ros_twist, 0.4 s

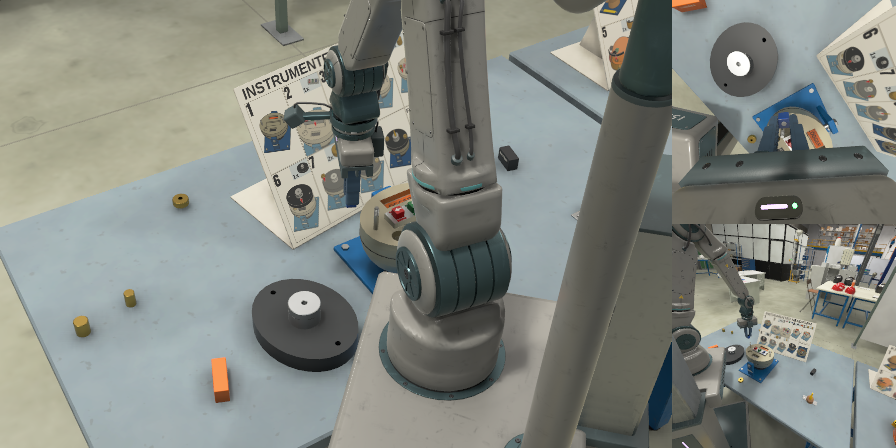R 243 -267 204, 1 0 -100, 34 -94 0, 15. Base. Camera 22 767 1079, 17 -73 -66, -97 -23 1

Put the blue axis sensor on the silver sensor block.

twist: {linear: {x: -0.197, y: -0.135, z: -0.022}, angular: {x: 0.01, y: -0.01, z: 0.74}}
gripper: {position: 0.000}
cmd_vel: {linear: {x: 0.000, y: 0.000}, angular: {z: 0.000}}
